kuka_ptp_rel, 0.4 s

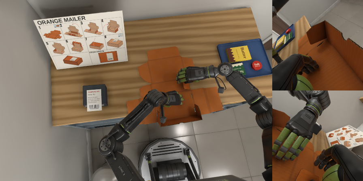R joints 64 27 -66 63 118 -59 -70, 564 -43 58, 3 37 -93, 8 92 38, 32, tips 15 23 124, 21 70 125, 4 71 126, -12 71 122, -28 73 109. L joints 55 31 -63 93 82 -67 -38, 455 34 17, 1 -1 -100, -4 100 -1, 77, tips 15 0 124, 21 -92 125, 4 -92 125, -12 -93 121, -28 -94 107. Torso joints 437. Base. Camera 309 257 1026, 24 -4 -97, -13 -99 1

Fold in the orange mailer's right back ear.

R: PTP_REL {A1 0.94, A2 -2.92, A3 -4.70, A4 0.09, A5 -6.92, A6 4.27, A7 7.17}
R: GRIP(30.9)
L: PTP_REL {A1 0.07, A2 -0.12, A3 0.00, A4 -0.15, A5 0.01, A6 -0.04, A7 -0.01}
L: GRIP(62.2)
L: SET_thumb({thumb_x -0.4, thumb_y -1.6, thumb_z -0.5})
